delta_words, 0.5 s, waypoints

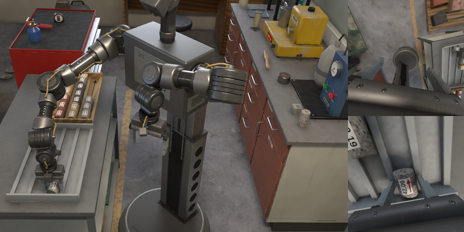R -459 1266 1105, 0 100 0, 100 0 4, 59. L -42 886 977, 0 100 0, -92 0 40, 110. Base. Camera 2128, 3 61 79, 100 -5 0

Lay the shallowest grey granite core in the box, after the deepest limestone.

R down 5 tipaway 0 close 30 L right 0
